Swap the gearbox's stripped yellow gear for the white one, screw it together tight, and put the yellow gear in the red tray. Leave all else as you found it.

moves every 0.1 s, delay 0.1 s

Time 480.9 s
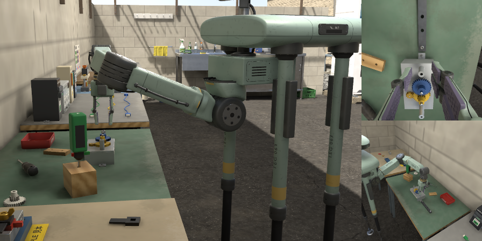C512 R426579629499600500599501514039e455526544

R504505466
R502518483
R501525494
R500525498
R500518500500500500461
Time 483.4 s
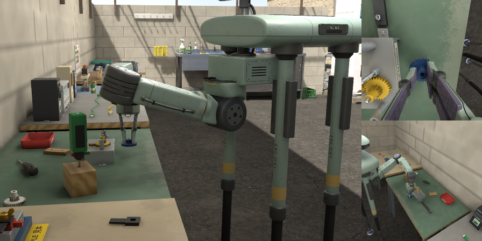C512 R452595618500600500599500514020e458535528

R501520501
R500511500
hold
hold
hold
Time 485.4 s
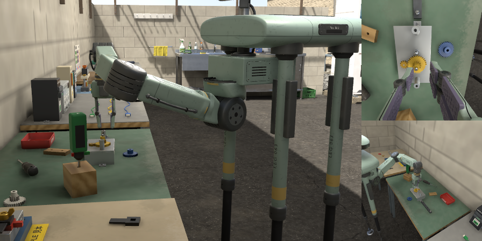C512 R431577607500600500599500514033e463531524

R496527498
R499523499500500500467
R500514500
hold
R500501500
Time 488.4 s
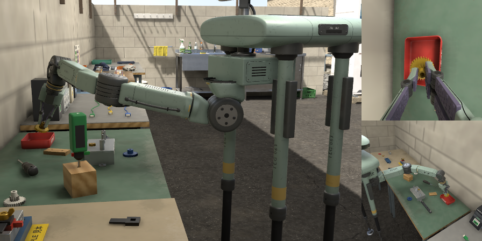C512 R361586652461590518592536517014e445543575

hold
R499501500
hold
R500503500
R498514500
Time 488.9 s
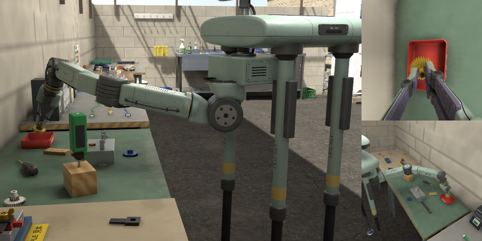C512 R359587653460590519591537517014e445544576

R496525499
R497527500
R499520500
R501511500
hold
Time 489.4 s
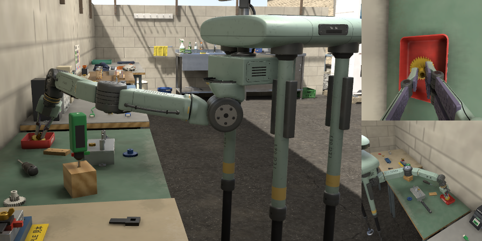C512 R358598653460590519591537517014e444549575

hold
R500500500
R500500500500500500514
hold
hold
hold
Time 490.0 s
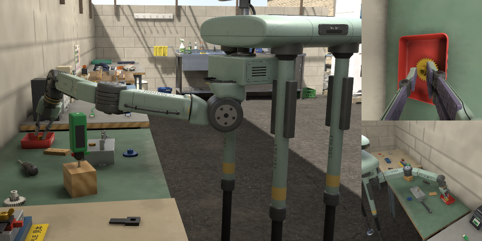C512 R358598653460590519591537517026e444549575

hold
hold
R500498500
R500485500
R500471499
R502464491499500501500
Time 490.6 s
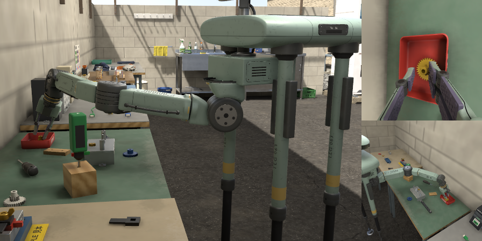C512 R358594653460590519591537517028e444546575

R504465480499500502506
R506478465499499504500
R507492454499499506500
R509499449499500507500e508499440
R510500448499500507500
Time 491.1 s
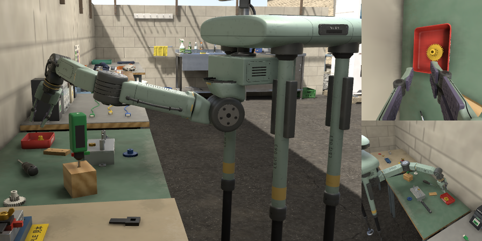C512 R361582639454587517589543518034e446540560

R510500447499499507500
R509501448499499506500
R509501449499500505500
R510501447498500505500
R510501449498500503500
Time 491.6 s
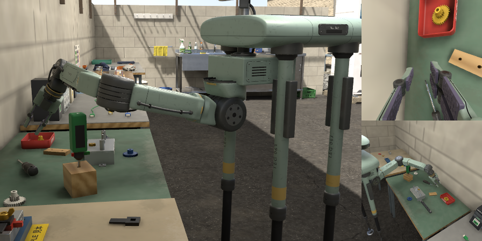C512 R367582608442580515581555517034e459540525

R510502449498499501500
R510503449498499499500
R510504449498500497500
R510505448498500496500
R510505450498499494500
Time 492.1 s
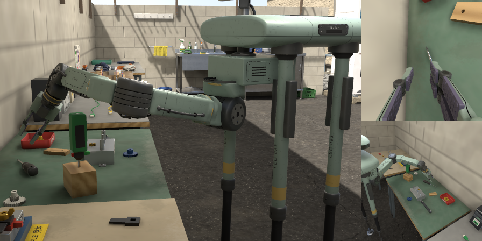C512 R372583582442580512581557516034e470540510

R510506449498499492500
R510506449498500491500
R511507448497500489500
R511508449497499487500
R511508449497499486500
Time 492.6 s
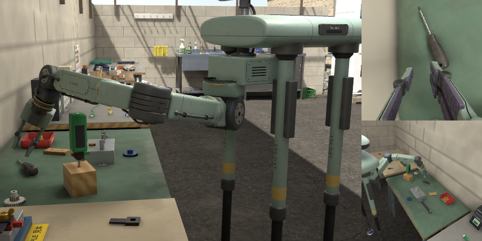C512 R379586552456589508589543514034e482541499

R511508448497499485500
R511508449497499484500
R511508450497499484500
R511509450497500485500
R511509451497500485500
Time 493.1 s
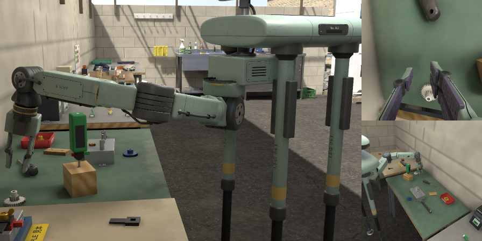C512 R385591524483598503598516514034e482541499

R509507458497499487500
R507504469497499491500
R504502484498500495500
R501501495
hold
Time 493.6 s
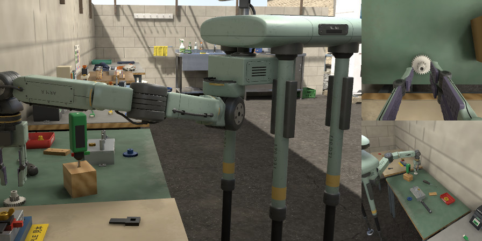C512 R389593507500600500599500514034e479542502

hold
R499508500
R499516499
R500518499
R500513500500500500466
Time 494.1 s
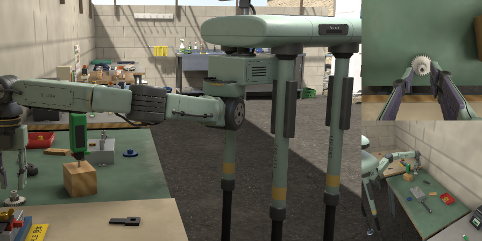C512 R389597507500600500599500514034e478543502

R500508501
R500504500
R500501500
R500500500
hold
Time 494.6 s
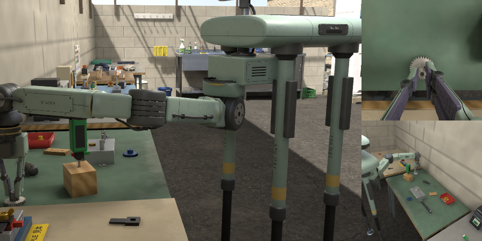C512 R389601507500600500599500514014e479545501

hold
R500484502500500501500
R500468506500500502500
R501463520500500506500
R500467535500499510500
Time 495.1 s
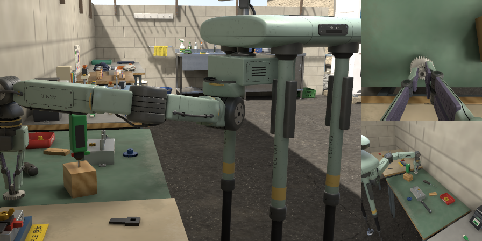C512 R389594508499600500599501514013e479542501

R501476545500499512500
R501482550500500513500
R501484553500500515500e510494495
R501485551500500514500
R503486551500500513500
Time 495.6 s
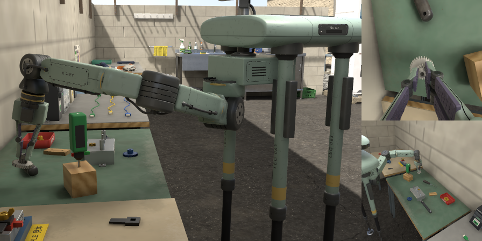C512 R389581533475597498596525515013e486535498

R505486553500500511500
R510486552500500508500
R514488551501500504500e489495510
R520489549501499500500e483503511
R524491548501499497500e482498515
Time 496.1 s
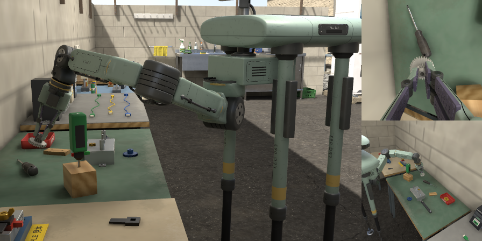C512 R394573563459591498590541515013e483530503

R528492545500500493500e479498518
R533493544500500489500e476503519
R535495542501500487500e477500522
R537495540501499485500
R539495540501499484500
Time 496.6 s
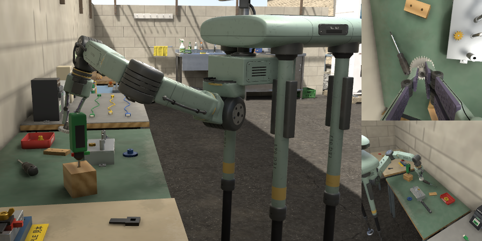C512 R411569587474597498595526516013e472528514

R538497538501500484500
R533505534501500486500
R526513528501500488500
R517520517501500492500
R507521507
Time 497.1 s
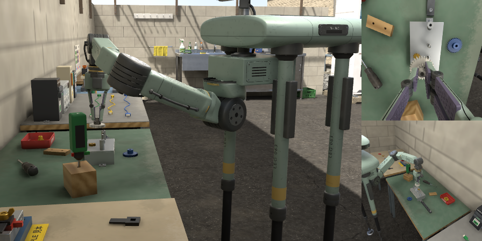C512 R429572605499600499599501517013e464528524

R501514501
R500505500
hold
hold
hold
R500500500500497500500
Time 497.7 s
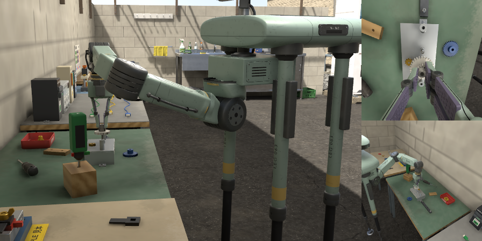C512 R429577606500600500599500517013e463530523

R500501500500495500500
R500503500500496500500
R500505500
R500506500
R500506500
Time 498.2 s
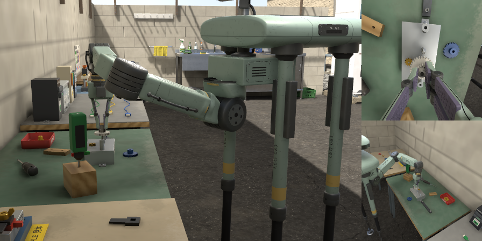C512 R429578606500600500597500522013e464530523

R500507500
R500506500
R500505501
R500505501
R500506501
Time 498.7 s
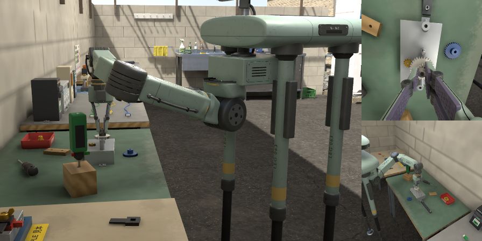C512 R430581606500600500597500522013e463531523

R500506500
R500506500
R500506501
R500506501
R500506501
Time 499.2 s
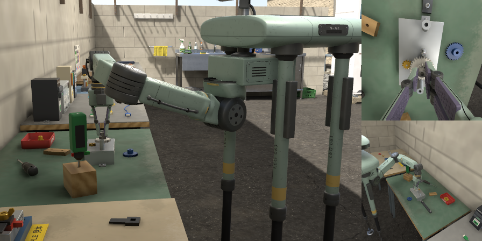C512 R430584606500600500597500522013e463532522

R500505501
R500505501
R500506501
R500506501
hold
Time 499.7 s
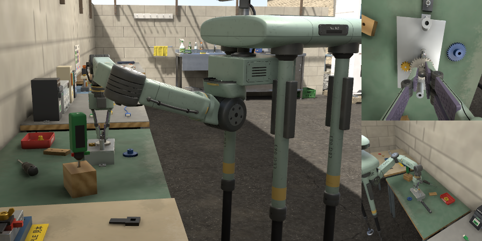C512 R430587606500600500597500522013e463534522

hold
R500500500
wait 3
R500500500500500500513
hold
hold
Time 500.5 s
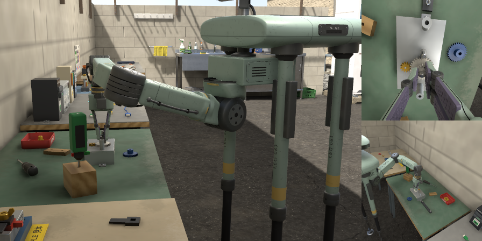C512 R430588606500600500597500522015e463534522

hold
hold
hold
R500495500
R500482501
R505474503
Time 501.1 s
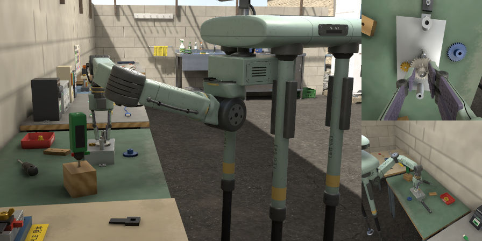C512 R430587606500600500597500522026e463534522

R516476509500502500500
R527489515500503500514
R534507519500504499500
R537521520500504499500
R536530519500504500500
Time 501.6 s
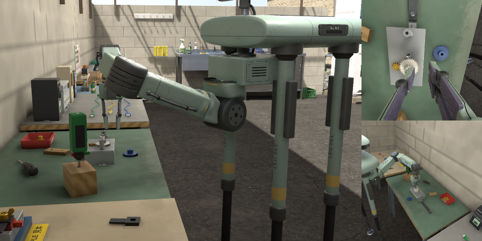C512 R440580611500600500598500518031e463529525

R529532515500503500500
R516530509
R506523504
R502512501
hold
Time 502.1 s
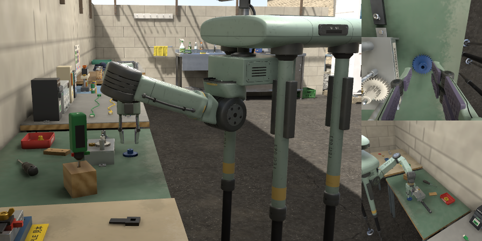C512 R452596618500600499599500514040e459533528

hold
R500508500
R500516500
R500517499
R500513499500501500460
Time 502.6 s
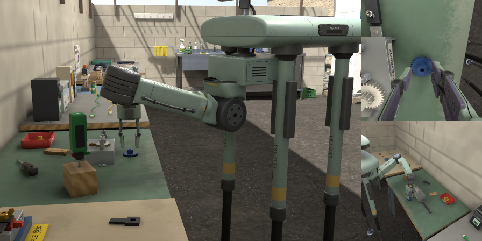C512 R452600618500600500599500514040e458534528

R500508500
hold
hold
R500500500
hold
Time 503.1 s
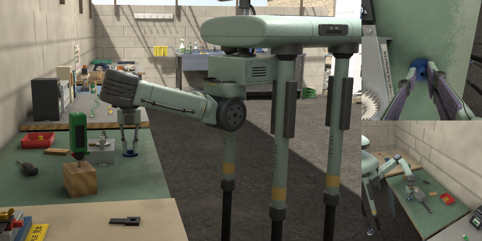C512 R452603618500600500599500514020e458536528

hold
R499484500
R497467499
R490458499500499500500
R480456498
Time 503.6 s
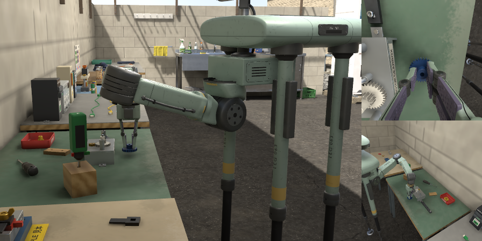C512 R451594618500600500599500514020e460531528

R470459496
R462464495
R459474495
R462484496
R474501497
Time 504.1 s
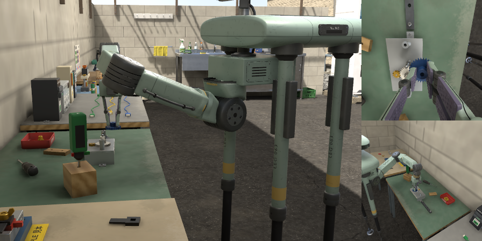C512 R433575616501600500599499514020e460527531

R488515499
R497514500
hold
hold
hold
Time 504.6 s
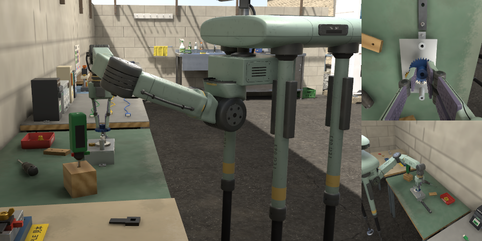C512 R428579615500600500599500514020e459529531

R500502500
R500504500
R500505500
R500505500
R500506500
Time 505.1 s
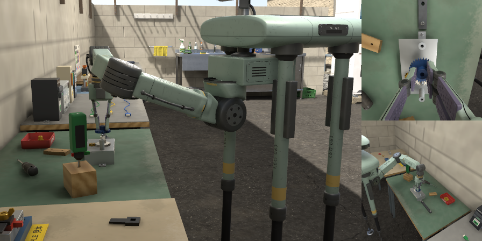C512 R428580615500600500599500515020e459530531

R500507500500499500500
R500506500
R500505500
R500505501
R500506501
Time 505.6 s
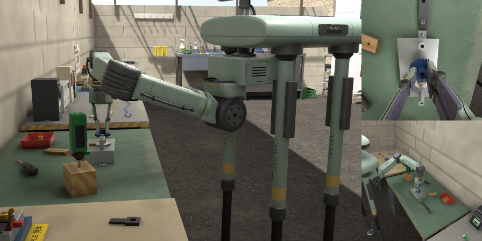C512 R428584615500600500599500515020e458531531

R500506501
R500506501
R500505501
R500506501e498507499
R500506501
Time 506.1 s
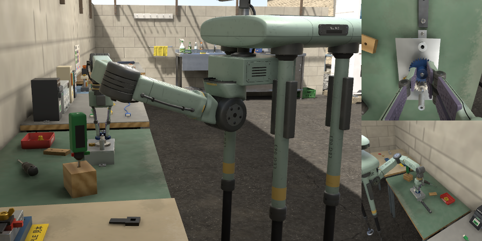C512 R428587615500600499599500515020e458533530

R500504501
hold
hold
R500500500
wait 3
R500500500500500500513
hold
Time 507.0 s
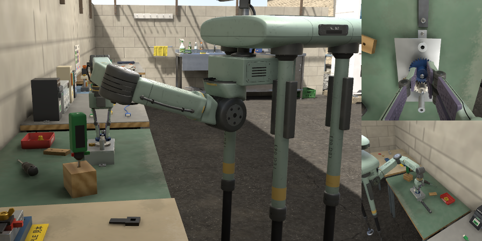C512 R428588615500600500599500515021e458534530

hold
hold
R500498500
R500486501
R500474504
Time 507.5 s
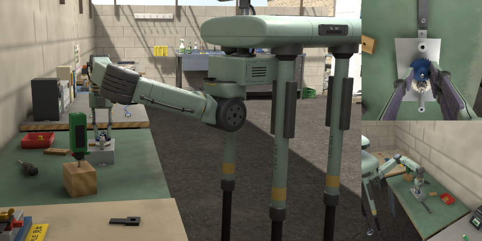C512 R428586615500600500599500515033e458533530

R498475516
R496487530500500500509
R494505540
R494519545
R494526547500501500500
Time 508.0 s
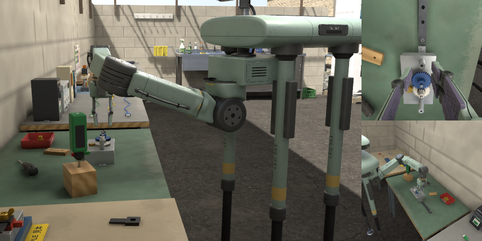C512 R426582631500600499599500515042e452530546

R494527547
R494526546
R494525544
R495522537501500501500
R496517528
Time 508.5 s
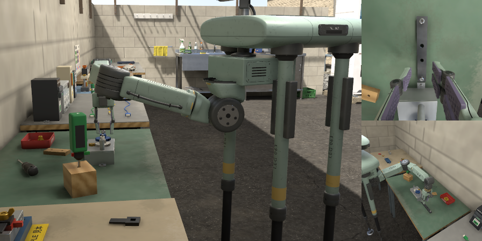C512 R423595653501600499599499514042e447536565

R497509515
R499503505
hold
hold
R501508499
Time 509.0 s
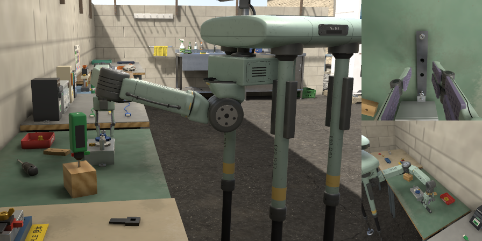C512 R422598659500600500599500514042e446539572

R501517499
R501519500
R501514500500501500460
R500508500500501500460
R500504500500500500460
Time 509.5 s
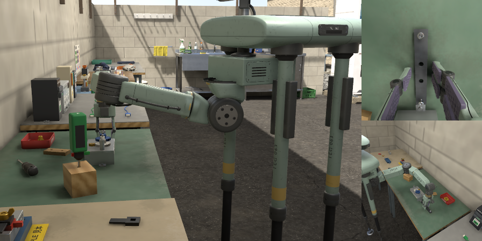C512 R423605659500600500599500514040e445542572

R500502500
hold
hold
hold
hold
